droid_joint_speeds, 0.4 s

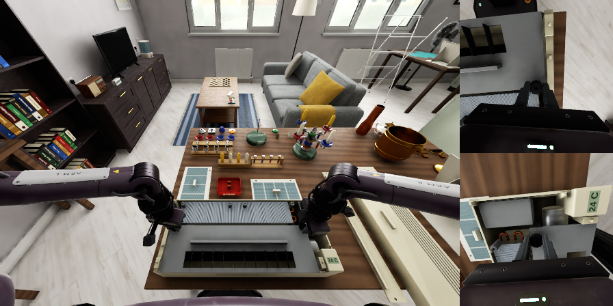R joints 95 68 -121 123 -67 -12 -128, 349 -279 145, 0 0 -100, -100 0 0, 24. L joints 92 55 -117 124 -68 -13 146, 348 211 145, 0 0 -100, 18 98 0, 26. Torso joints 780. Base. Head 0 45. Camera 136 -1 754, 70 0 -71, 0 -100 0

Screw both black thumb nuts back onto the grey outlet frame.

[-0.07, -0.03, -0.02, -0.06, 0.07, -0.04, -0.03, 1.00, -0.06, -0.02, -0.02, -0.05, 0.05, -0.04, -0.03, 1.00, 0.000, 0.000, 0.000, -0.002, 0.00, 0.00]
